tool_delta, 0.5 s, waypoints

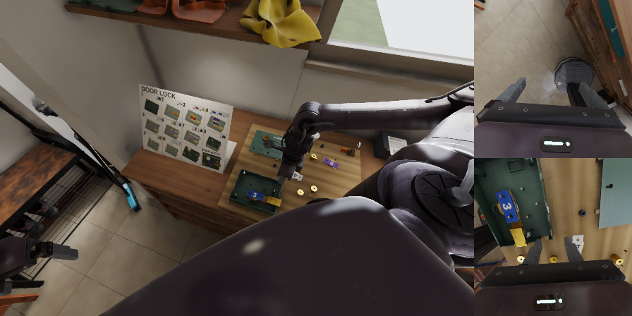R 179 605 331, -1 100 0, 41 0 91, 46. L -409 434 13, 0 100 0, 86 0 50, 110. Base. Head -30 56. Camera 698, 0 83 56, 100 0 0

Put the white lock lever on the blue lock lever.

R449569526499500506500 L500500500 B500500500 E501500
